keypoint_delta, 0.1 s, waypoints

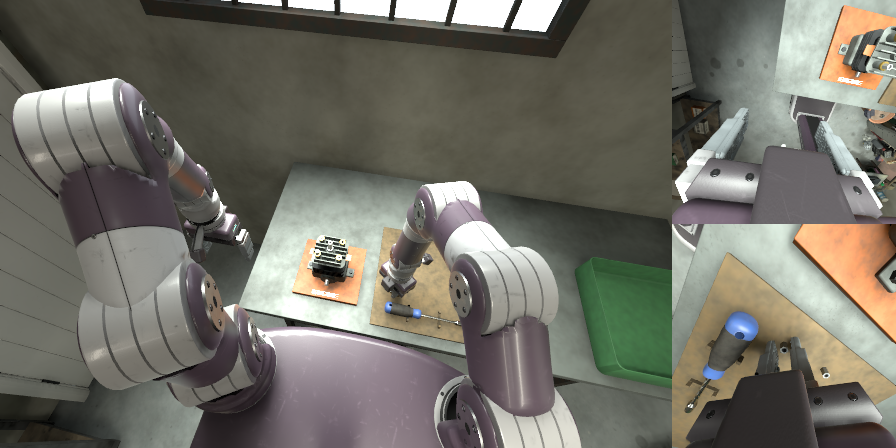R 170 897 352, 1 100 1, -59 0 81, 20. L -251 638 348, 0 100 -1, 98 0 -20, 94. Base. Camera 1722, 0 84 55, 100 0 0

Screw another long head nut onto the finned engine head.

R501499501486500515510500482 L500500500499501499500500502 B500500500
